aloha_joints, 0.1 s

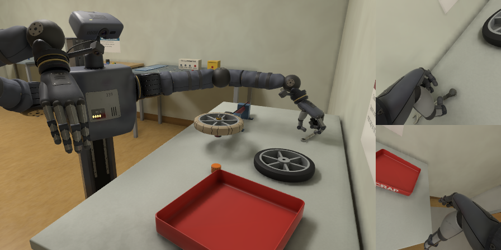R joints 124 44 -97 100 87 -82 56, 560 -179 222, 0 0 -100, 100 0 0, 96, tips 15 -12 123, 21 106 124, 4 106 125, -13 107 122, -28 104 102. L joints 104 74 -108 47 110 -52 -23, 558 703 30, 5 1 -100, -98 -17 -5, 17, tips 17 -25 107, 17 -70 108, 6 -43 75, -10 -40 66, -21 -39 60. Torso joints 499. Base. Camera 1120 -264 434, -79 51 -35, 55 84 0
[1.812, 1.294, -1.877, 0.821, 1.926, -0.905, -0.407, 0.18, 0.017, -0.025, 0.107, 0.017, -0.070, 0.108, 0.006, -0.043, 0.075, -0.010, -0.040, 0.066, -0.021, -0.039, 0.060, 2.171, 0.762, -1.688, 1.739, 1.513, -1.429, 0.984, 1.00, 0.015, -0.012, 0.123, 0.021, 0.106, 0.124, 0.004, 0.106, 0.125, -0.013, 0.107, 0.122, -0.028, 0.104, 0.102, 0.499, 0.000, 0.000, 0.000]

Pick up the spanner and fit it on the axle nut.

[1.859, 1.339, -1.972, 0.960, 1.884, -0.833, -0.298, 0.18, 0.017, -0.024, 0.106, 0.017, -0.070, 0.108, 0.006, -0.043, 0.075, -0.010, -0.040, 0.066, -0.021, -0.039, 0.060, 2.170, 0.762, -1.689, 1.740, 1.512, -1.429, 0.984, 1.00, 0.015, -0.012, 0.123, 0.021, 0.106, 0.124, 0.004, 0.106, 0.125, -0.013, 0.107, 0.122, -0.028, 0.104, 0.102, 0.500, 0.000, 0.000, 0.000]
